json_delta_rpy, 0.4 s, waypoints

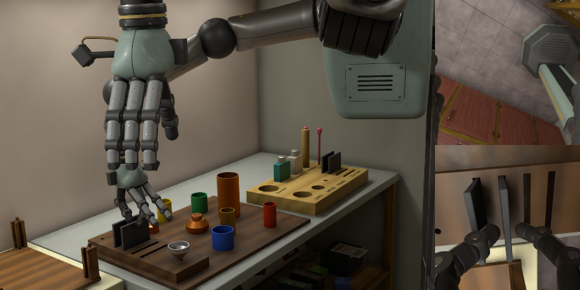R 608 -81 105, -7 3 -100, -89 45 7, 14, tips 0 -17 145, 23 103 129, 0 15 147, -23 102 130. L 334 450 432, 0 0 -100, 0 -100 0, 126, tips 0 76 145, 23 -74 147, 0 -74 147, -23 -74 147. Base. Camera 70 1122 599, 25 -94 -24, -97 -24 -5

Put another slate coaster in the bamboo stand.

{"right": {"position": {"x": 0.4, "y": 0.3, "z": -6.1}, "rotation": {"roll": 0.0, "pitch": -0.1, "yaw": 0.0}, "thumb": {"thumb_x": 0.0, "thumb_y": -0.3, "thumb_z": -0.4}, "index": {"index_x": 0.0, "index_y": 0.1, "index_z": 0.2}, "middle": {"middle_x": 0.0, "middle_y": -0.1, "middle_z": 0.0}, "ring": {"ring_x": 0.0, "ring_y": -0.4, "ring_z": 0.3}}, "left": {"position": {"x": -0.1, "y": 0.3, "z": -0.1}, "rotation": {"roll": 0.1, "pitch": -0.1, "yaw": 0.0}}}
